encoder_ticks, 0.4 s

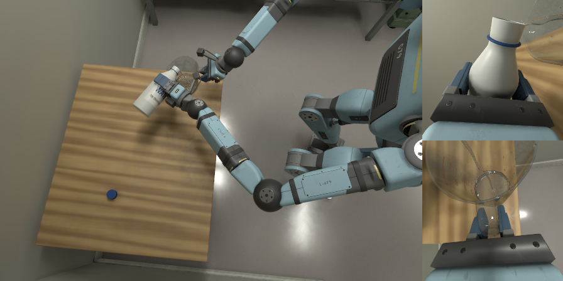R joints 87 3 -113 68 -128 44 -109, 755 76 90, 63 22 -74, 33 -94 0, 22. L joints 63 31 -75 70 -43 -20 27, 873 212 178, 95 -31 0, -3 -7 -100, 73. Torso joints 278. Camera 518 630 1087, 11 -28 -95, -94 -34 0
3037,2081,758,2824,597,2544,813,22,2760,2403,1199,2839,1557,1821,2353,73,278

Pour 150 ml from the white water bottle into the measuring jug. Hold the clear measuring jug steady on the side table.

3037,2082,758,2825,596,2545,814,14,2727,2392,1250,2832,1549,1838,2449,65,278
